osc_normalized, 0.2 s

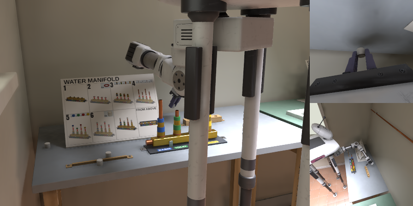R 680 -457 897, 55 -1 -84, 2 100 -1, 21. Base. Camera -281 757 1292, 65 -72 -24, -75 -66 -2

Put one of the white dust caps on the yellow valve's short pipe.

[-0.194, 0.077, 0.109, -0.002, -0.008, -0.599, 1.00, 0.000, 0.000, 0.000]
